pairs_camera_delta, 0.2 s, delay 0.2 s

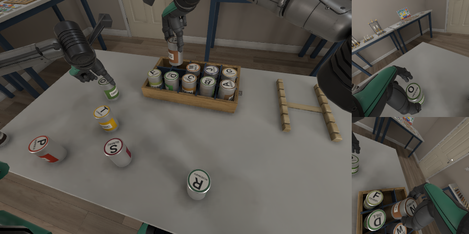R -4 -243 509, 10 57 81, -48 -69 55, 43, tips 15 14 124, 23 72 126, 6 72 125, -10 43 56, -22 42 51. L -253 -135 538, 20 37 91, 85 40 -35, 66, tips 15 -5 125, 24 -86 125, 6 -86 126, -10 -40 66, -21 -39 60. Base. Head 17 43. Camera 1244, -5 -61 -79

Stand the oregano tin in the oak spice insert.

R: position x=+2 y=+42 z=+56 rotation rx=+0.1 ry=+1.2 rz=-0.3 grip=-15 thumb thumb_x=+1 thumb_y=+16 thumb_z=-2 index index_x=-1 index_y=-6 index_z=-1 middle middle_x=+1 middle_y=-8 middle_z=-2 ring ring_x=+0 ring_y=+0 ring_z=+0 little little_x=+1 little_y=-1 little_z=+1 | L: position x=+2 y=+16 z=+20 grip=-13 thumb thumb_x=+0 thumb_y=-6 thumb_z=+0 index index_x=+0 index_y=+8 index_z=+0 middle middle_x=+0 middle_y=+9 middle_z=+0 ring ring_x=+0 ring_y=+0 ring_z=+0 little little_x=+0 little_y=+0 little_z=+0 | base forward=+0 left=+0 turn_left=+0.0 | head pan=-0.1 tilt=-0.1
